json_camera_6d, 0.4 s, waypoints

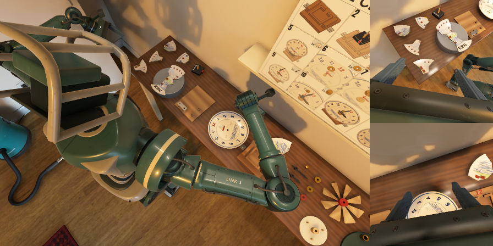R 296 -52 832, 41 11 90, 60 71 -36, 86. L -320 -387 930, 69 29 67, -5 93 -36, 110. Base. Camera 906, -6 -37 -93
{"right": {"position": [0.296, -0.052, 0.832], "rotation": [0.685, -0.693, -0.226, 0.601, 0.712, -0.363], "gripper": 0.086}, "left": {"position": [-0.320, -0.387, 0.930], "rotation": [0.726, -0.208, -0.655, -0.055, 0.933, -0.356], "gripper": 0.110}, "base": [0.000, 0.000, 0.000]}

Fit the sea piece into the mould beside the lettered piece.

{"right": {"position": [0.377, 0.017, 0.826], "rotation": [0.817, -0.343, -0.464, 0.154, 0.905, -0.397], "gripper": 0.086}, "left": {"position": [-0.320, -0.387, 0.930], "rotation": [0.727, -0.207, -0.655, -0.055, 0.933, -0.356], "gripper": 0.110}, "base": [0.000, 0.000, 0.000]}
